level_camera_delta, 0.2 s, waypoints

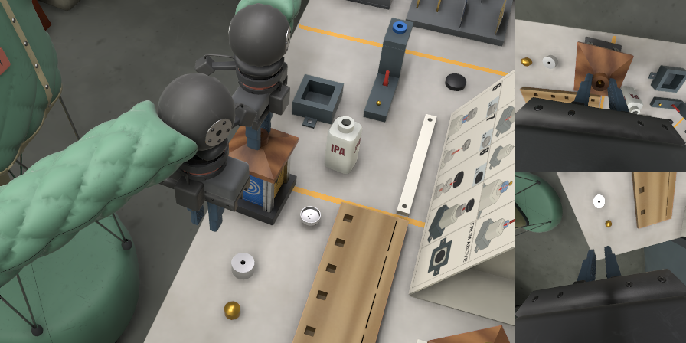R -67 832 582, 0 100 0, 91 0 -41, 17. L 5 911 803, 0 100 -1, 43 1 90, 29. Camera 1873, 0 78 62, 100 0 0

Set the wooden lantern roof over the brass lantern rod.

R500500500 L500505501501500500471
